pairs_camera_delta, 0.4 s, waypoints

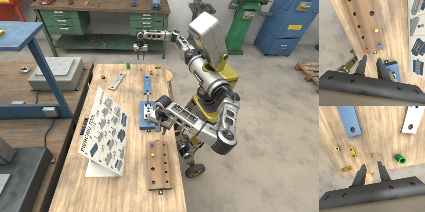R -159 -412 1461, -5 69 72, -100 1 -8, 33. L 6 134 899, -5 69 72, -89 -35 27, 29. Base. Camera 921, 5 -68 -73

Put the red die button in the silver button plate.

R: position x=-6 y=+47 z=+63 rotation rx=+0.3 ry=-0.1 rz=+0.2 | L: position x=+0 y=+0 z=+0 | base forward=+0 left=+0 turn_left=+0.0
